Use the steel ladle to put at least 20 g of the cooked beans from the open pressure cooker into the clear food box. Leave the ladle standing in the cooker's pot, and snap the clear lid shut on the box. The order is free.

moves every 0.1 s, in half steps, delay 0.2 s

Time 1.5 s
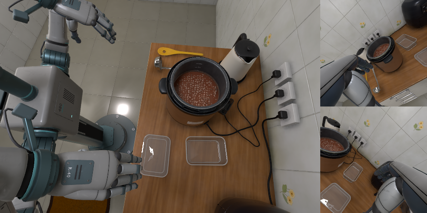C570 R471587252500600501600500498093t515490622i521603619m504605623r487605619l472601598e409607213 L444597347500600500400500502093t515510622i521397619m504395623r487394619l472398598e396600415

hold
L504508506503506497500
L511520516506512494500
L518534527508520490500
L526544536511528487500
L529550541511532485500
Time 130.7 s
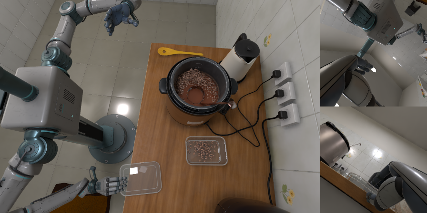C570 R448707231593534510534406504009t515537622i521560622m504561623r488560620l472554607e346652199 L457624387540474412592504540093t515510622i522396619m504395623r487395620l472398598e378648440

Rt502520490i499489497m500491497r500496499l501504501
Rt505532481i499481494m501487495r500494498l501502500
Rt505533480i499480493m501486494r501493498l501498500
Rt504528483m501485493r501492497
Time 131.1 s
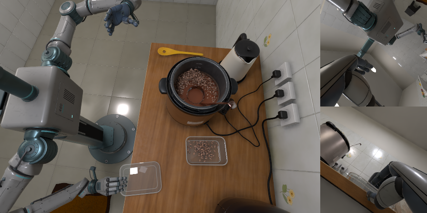C570 R448707231594534510534406504004t516542620i521560622m504560623r487560620l473558608e346652198 L457624387540474412592504540093t515510622i522396619m504395623r487395620l472398598e378648440

Rt504527484i499480493l499500500
Rl500499500
hold
R500502500
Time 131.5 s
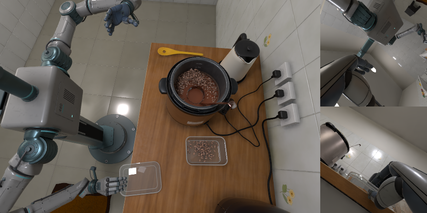C570 R449707231594532510532405504001t516544619i520560622m504560623r488559619l473557607e346652198 L457624387540474412592504540093t515510622i522396619m504395623r487395620l472398598e378648440

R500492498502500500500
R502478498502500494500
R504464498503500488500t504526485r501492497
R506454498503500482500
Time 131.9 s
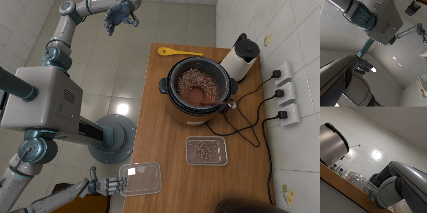C570 R449706231595531510531405504000t516544619i520559622m504560623r488559619l473556607e346652199 L457624387540474412592504540093t515510622i522396619m504395623r487395620l472398598e378648440

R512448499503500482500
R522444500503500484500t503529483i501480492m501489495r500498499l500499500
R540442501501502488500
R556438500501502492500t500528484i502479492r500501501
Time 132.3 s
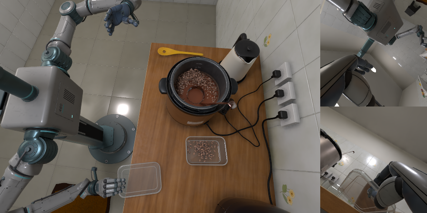C570 R451694231598517511517401502000t518544619i519558622m504555621r488552617l473556607e344653199 L457624387539474412592504540093t515510622i522396619m504395623r487395620l472398598e378648440

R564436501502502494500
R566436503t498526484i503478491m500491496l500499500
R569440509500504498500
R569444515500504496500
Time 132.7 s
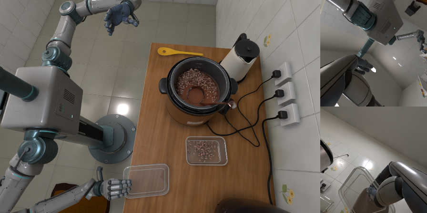C570 R463681231599511510511401501000t519546620i517558622m505554621r488553618l473555607e349655197 L457624387540474412592504540093t515510622i522396619m504395623r487395620l472398598e378648440

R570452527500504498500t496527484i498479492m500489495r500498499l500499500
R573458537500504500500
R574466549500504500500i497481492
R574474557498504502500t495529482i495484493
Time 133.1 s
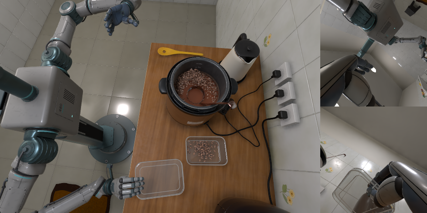C570 R479669236599510508510400500000t520544620i524557622m506556622r488554618l473554607e363657193 L457624387540474412592504540093t515510622i522396619m504395623r487395620l472398598e378648440

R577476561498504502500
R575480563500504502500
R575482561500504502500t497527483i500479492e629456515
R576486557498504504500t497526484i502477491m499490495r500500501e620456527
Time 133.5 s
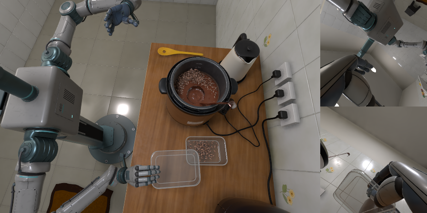C570 R495664248599511506511401500000t517545620i518559622m506555622r488553618l473554607e388653192 L457624387540474412592504540093t515510622i522396619m504395623r487395620l472398598e378648440

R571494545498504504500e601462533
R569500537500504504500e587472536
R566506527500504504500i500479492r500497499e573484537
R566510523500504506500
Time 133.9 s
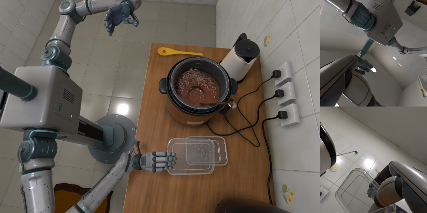C570 R511661259599513504513401500000t517545620i521558622m503555622r488553618l473554607e411645199 L457624387539474412592504540093t515510622i522396619m504395623r487395620l472398598e378647440

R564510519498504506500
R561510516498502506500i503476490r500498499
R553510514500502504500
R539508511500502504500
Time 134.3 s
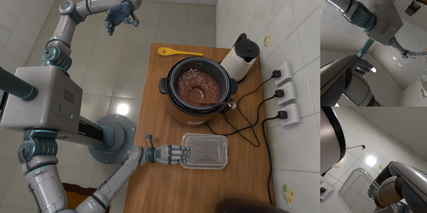C570 R525664264599517501517401500000t516545620i516558622m503554622r488551618l473554607e423642207 L457624387540474412592505540093t515510622i522396619m504395623r487395620l472398598e378648440

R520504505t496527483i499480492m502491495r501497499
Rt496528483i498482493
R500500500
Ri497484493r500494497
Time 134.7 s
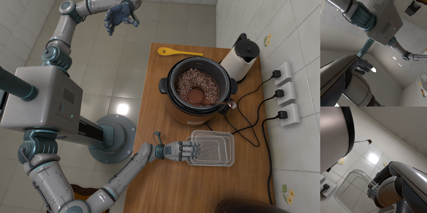C570 R533665266598519500519402500000t517543620i524556622m504555622r488553619l473554607e427642210 L457624387540474412592505540093t515510622i522396619m504395623r487395620l472398598e378648440

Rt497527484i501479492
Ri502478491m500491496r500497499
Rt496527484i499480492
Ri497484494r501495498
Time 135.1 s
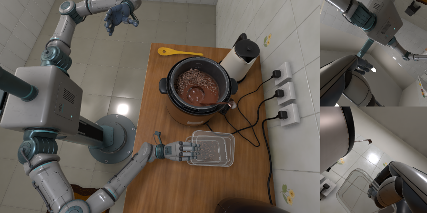C570 R533665266598519500519402500000t517544620i523557622m505555622r487552618l473554607e427642211 L457624387540474412592505540093t515510622i522396619m504395623r487395620l472398598e378648440

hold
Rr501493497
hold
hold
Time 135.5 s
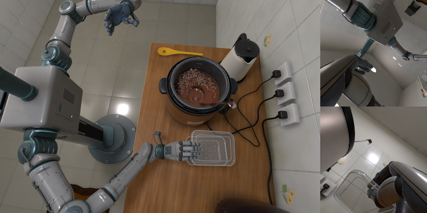C570 R533665266598519500519402500000t516543621i523557622m505555622r488553619l473554607e427642211 L457624387539474412592504540093t515510622i522396619m504395623r487395620l472398598e378648440

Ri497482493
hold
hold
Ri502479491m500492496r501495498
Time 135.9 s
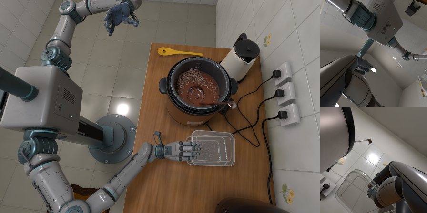C570 R533665266598519500519402500000t516544620i519558622m505555622r488551618l473554607e427642211 L457624387539474412592504540093t515510622i522396619m504395623r487395620l472398598e378648440

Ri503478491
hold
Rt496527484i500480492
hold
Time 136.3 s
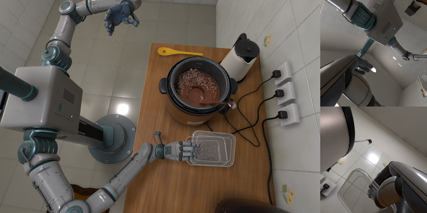C570 R533665266598519500519402500000t516543620i520557622m504554622r488550618l473554607e427642211 L457624387540474412592504540093t515510622i522396619m504395623r487395620l472398598e378648440

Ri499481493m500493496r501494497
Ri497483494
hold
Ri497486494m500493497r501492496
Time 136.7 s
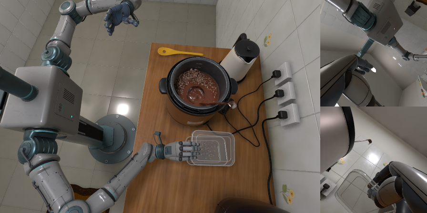C570 R533665266598519500519402500000t516543621i524556622m504554622r488552619l473554607e427642211 L457624387540474412592504540093t515510622i522396619m504395623r487395620l472398598e378648440

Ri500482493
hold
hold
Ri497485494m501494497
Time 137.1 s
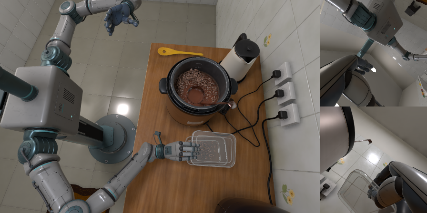C570 R533665266598519500519402500000t516543621i522557622m503554622r488551618l473554607e427642211 L457624387540474412592504540093t515510622i522396619m504395623r487395620l472398598e378648440

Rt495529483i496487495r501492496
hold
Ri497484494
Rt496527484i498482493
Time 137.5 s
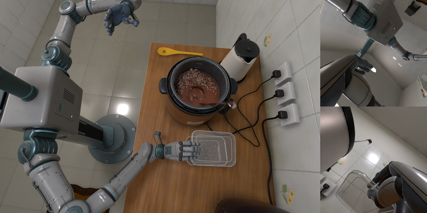C570 R533665266598519500519402500000t516543621i522557622m504554622r488551618l473554607e427642211 L457624387540474412592504540093t515510622i522396619m504395623r487395620l472398598e378648440

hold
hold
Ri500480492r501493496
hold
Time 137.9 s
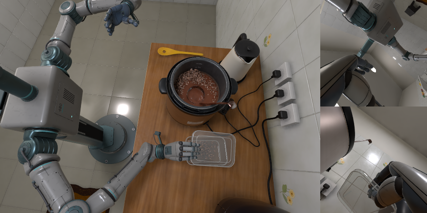C570 R533665266598519500519402500000t515543621i520558622m504554622r488550618l473554607e427642211 L457624387540474412592504540093t515510622i522396619m504395623r487395620l472398598e378648440

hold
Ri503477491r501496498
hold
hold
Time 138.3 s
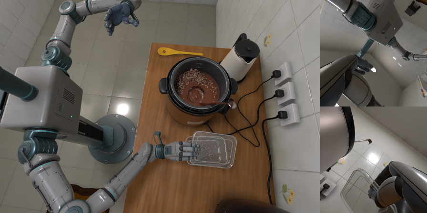C570 R533665266598519500519402500000t514544620i516558621m504554622r488548616l473554607e427642211 L457624387540474412592504540093t515510622i522396619m504395623r487395620l472398598e378648440

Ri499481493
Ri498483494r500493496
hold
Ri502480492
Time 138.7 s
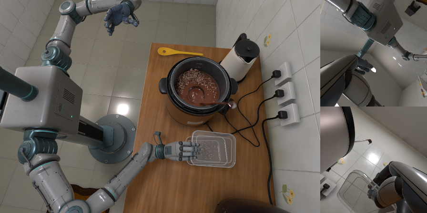C570 R533665266598519500519402500000t515543621i519557621m504554622r489551617l473554607e427642211 L457624387540474412592504540093t515510622i522396619m504395623r487395620l472398598e378648440

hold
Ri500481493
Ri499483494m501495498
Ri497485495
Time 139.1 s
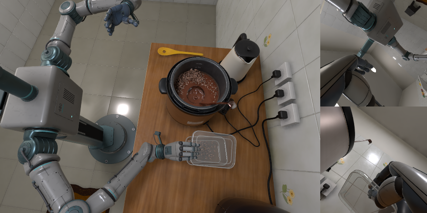C570 R533665266598519500519402500000t515543621i522557622m504554622r487551617l473554607e427642211 L457624387540474412592504540093t515510622i522396619m504395623r487395620l472398598e378648440

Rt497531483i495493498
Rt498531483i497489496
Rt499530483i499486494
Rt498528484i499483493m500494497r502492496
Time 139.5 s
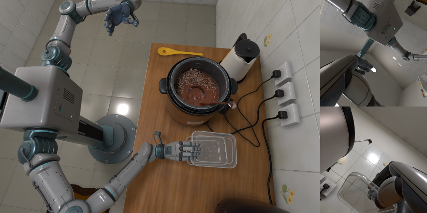C570 R533665266598519500519402500000t514542621i521556621m504555622r487552617l473554607e427642211 L457624387540474412592504540093t515510622i522396619m504395623r487395620l472398598e378648440

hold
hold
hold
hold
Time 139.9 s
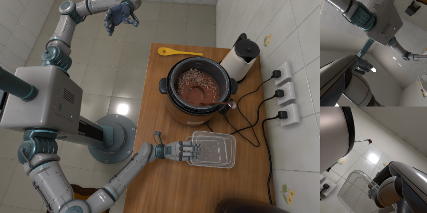C570 R533665266598519500519402500000t514543621i521558622m504555622r488551617l473554607e427642211 L457624387540474412592504540093t515510622i522396619m504395623r487395620l472398598e378648440

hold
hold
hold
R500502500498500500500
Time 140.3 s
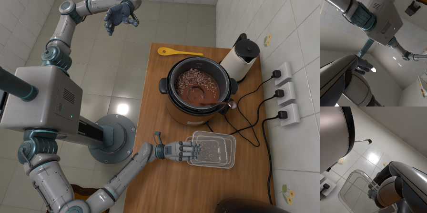C570 R533665266598519500519402500000t514543621i521558622m504555622r488551617l473554607e427642211 L457624387540474412592504540093t515510622i522396619m504395623r487395620l472398598e378648440

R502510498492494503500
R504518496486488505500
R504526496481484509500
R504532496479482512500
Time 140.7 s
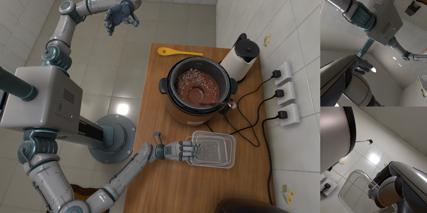C570 R533667266598521502521402505000t514543621i521558622m504555622r488551617l473554607e426642210 L457624387540474412592505540093t515510622i522396619m504395623r487395620l472398598e378648440

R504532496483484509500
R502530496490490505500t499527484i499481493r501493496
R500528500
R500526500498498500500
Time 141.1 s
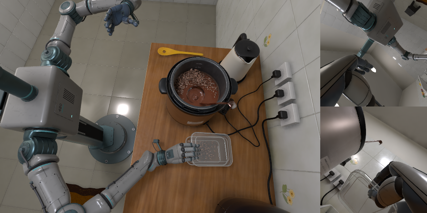C570 R534673266595528510526405520000t514543621i520558622m504555622r488551617l473554607e424641208 L457624387540474412592504540093t515510622i522396619m504395623r487395620l472398598e378648440

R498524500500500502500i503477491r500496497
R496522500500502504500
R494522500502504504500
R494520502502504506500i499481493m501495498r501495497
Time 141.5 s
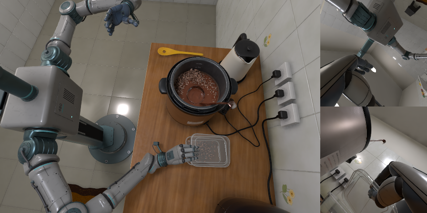C570 R533679266595529511526406521000t514543621i519558622m504554622r488549616l473554607e425643209 L457624387540474412592505540093t515510622i522396619m504395623r487395620l472398598e378648440

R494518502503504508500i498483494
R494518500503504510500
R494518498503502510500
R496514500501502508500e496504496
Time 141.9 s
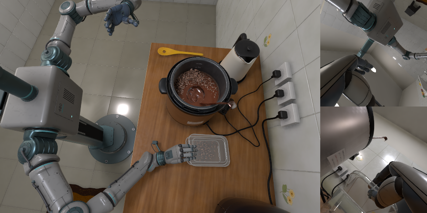C570 R532683266594533509531407519000t514543621i521557622m504555622r488551616l473554607e426643209 L457624387540474412592504540093t515510622i522396619m504395623r487395620l472398598e378648440

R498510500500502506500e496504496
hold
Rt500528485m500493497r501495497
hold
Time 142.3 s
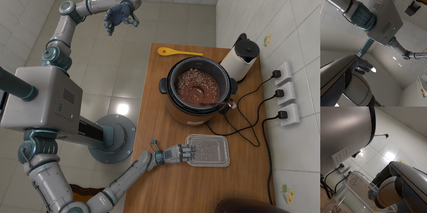C570 R531685266593536508534408517000t514542621i521557622m504555623r488551616l473554607e425644209 L457624387540474412592504540093t515510622i522396619m504395623r487395620l472398598e378648440

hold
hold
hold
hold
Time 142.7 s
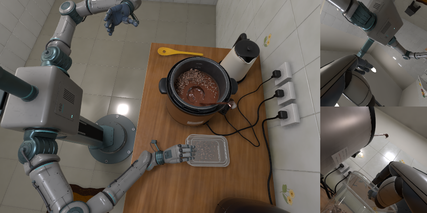C570 R531685266593536508534408517000t514542621i521557622m503555623r488552616l473554607e425644209 L457624387539474412592504540093t515510622i522396619m504395623r487395620l472398598e378648440

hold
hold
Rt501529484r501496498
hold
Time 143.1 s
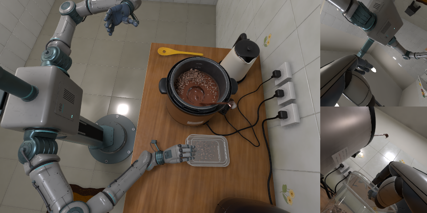C570 R531685266593536508534408517000t514542621i521557622m503555623r488552616l473554607e425644209 L457624387539474412592504540093t515510622i522396619m504395623r487395620l472398598e378648440

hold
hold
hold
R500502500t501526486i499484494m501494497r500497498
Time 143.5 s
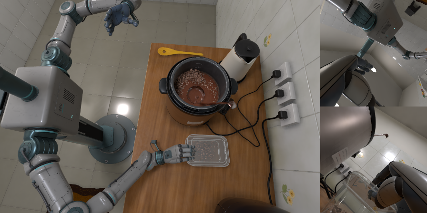C570 R531685266593536508534408517000t514542621i521557622m503555623r489552616l473554607e425644209 L457624387539474412592504540093t515510622i522396619m504395623r487395620l472398598e378648440

R502500500t500512495i500493498m500497499r500498499
R502498500t500499500i500501500m500501500r500501500
R502498500t500497500i500503501m500503500r500503500l500503500
Rt500496500i500504501m500505500r500505501l500505501
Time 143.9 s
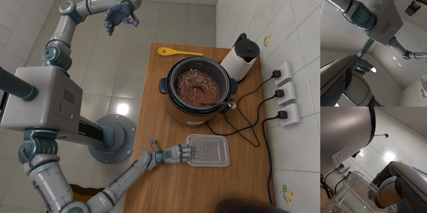C570 R531685266593536508534408517000t515541621i521557622m503555623r489552616l473554607e425644209 L457624387539474412592504540093t515510622i522396619m504395623r487395620l472398598e378648440

R500498500t500489500i500512501m500512500r500513502l499515501
R494498500t500487500r499512503l499511501
R488496501t500491500i500506500l500507500
R484496499t500496500r499504501l501503500
